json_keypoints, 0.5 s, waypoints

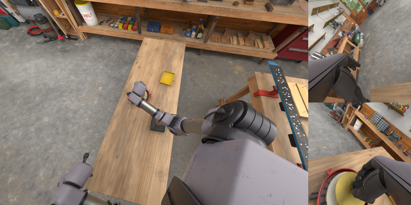R 541 -338 98, 0 1 -100, 75 -67 -1, 20, tips 14 29 124, 22 64 125, 5 64 124, -12 43 55, -28 41 51. L 451 296 159, -10 21 -97, -69 -72 -9, 96, tips 15 12 123, 26 -105 124, 5 -106 125, -16 -106 122, -40 -102 103. Base. Camera 193 -50 831, 23 -34 -91, -83 -55 0
{"right": {"points": [540.7, -340.0, 217.9, 525.9, -325.0, 98.1, 555.8, -351.7, 97.8], "thumb": [14.3, 29.2, 124.5], "index": [22.0, 64.4, 125.0], "middle": [5.0, 64.1, 124.5], "ring": [-11.8, 42.9, 55.3], "little": [-27.8, 40.6, 50.9]}, "left": {"points": [462.4, 270.2, 276.1, 410.8, 254.0, 154.3, 491.0, 337.2, 164.5], "thumb": [15.0, 12.0, 123.1], "index": [25.9, -105.4, 124.4], "middle": [5.0, -106.2, 125.3], "ring": [-16.1, -106.3, 121.7], "little": [-39.7, -102.0, 103.2]}, "base": [0.0, 0.0, 0.000]}

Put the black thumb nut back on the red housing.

{"right": {"points": [541.9, -340.4, 216.4, 544.9, -327.3, 96.5, 539.6, -351.9, 96.4], "thumb": [17.0, 46.1, 119.3], "index": [21.0, 56.2, 122.7], "middle": [5.0, 58.2, 122.5], "ring": [-11.6, 42.1, 55.9], "little": [-27.7, 40.7, 51.0]}, "left": {"points": [462.6, 269.9, 275.8, 411.0, 253.5, 154.0, 491.2, 336.7, 164.0]}}
